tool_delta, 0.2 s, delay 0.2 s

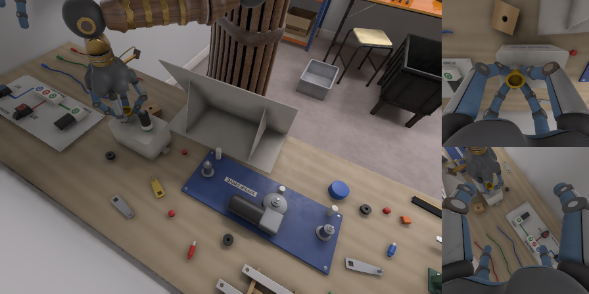R -492 307 690, 18 74 -64, -91 37 17, 195, tips 0 -110 179, 109 0 179, 0 109 179, -109 0 179. L -287 518 512, 0 100 0, 97 0 26, 38, tips 0 29 178, 29 1 178, 1 -29 178, -29 0 178. Base. Camera 644, 3 81 59, 100 -4 0

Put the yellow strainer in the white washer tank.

R500500500500500500500m500500500 L499500500500500500507t500504500i503500500m500497500r496500501 B500500500
